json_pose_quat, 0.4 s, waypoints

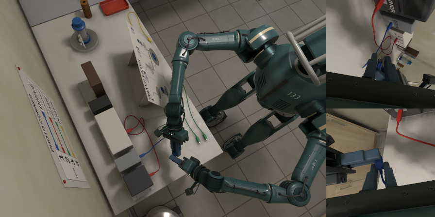R 594 -18 126, 29 66 -69, 32 -75 -58, 16. L 619 -1 128, 29 -76 -59, 31 -51 80, 18. Base. Camera 791 45 1134, -24 -25 -94, -84 54 7
{"right": {"position": [0.594, -0.018, 0.126], "rotation": [0.340, -0.915, -0.102, -0.193], "gripper": 0.016}, "left": {"position": [0.619, -0.001, 0.128], "rotation": [0.450, 0.866, 0.208, 0.059], "gripper": 0.018}, "base": [0.000, 0.000, 0.000]}

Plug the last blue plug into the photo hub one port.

{"right": {"position": [0.609, -0.033, 0.134], "rotation": [0.300, -0.928, -0.088, -0.204], "gripper": 0.000}, "left": {"position": [0.603, 0.043, 0.159], "rotation": [0.451, 0.866, 0.207, 0.059]}}
